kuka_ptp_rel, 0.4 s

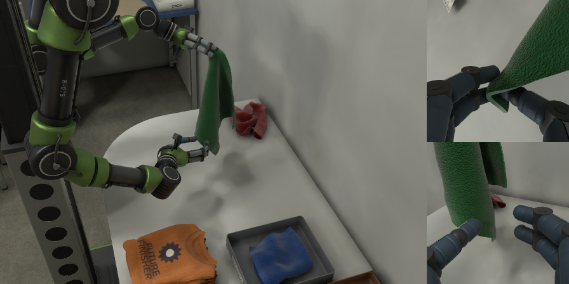R joints -10 -26 83 99 -62 -28, 359 -24 185, 84 51 -18, 52 -85 0, 33, tips 0 -26 146, 12 24 146, -12 24 146. L joints 6 -29 133 31 -51 -91, 442 92 437, 59 -81 -6, 56 46 -69, 0, tips 0 5 141, 12 -7 144, -12 -6 144. Torso joints 838. Base. Camera 61 -1103 1152, 23 72 -65, 95 -30 0

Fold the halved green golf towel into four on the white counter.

R: PTP_REL {A1 -0.63, A2 0.49, A3 -1.50, A4 2.34, A5 1.97, A6 -1.61}
R: GRIP(32.8)
L: PTP_REL {A1 6.43, A2 5.52, A3 -3.85, A4 11.97, A5 -10.55, A6 -15.98}
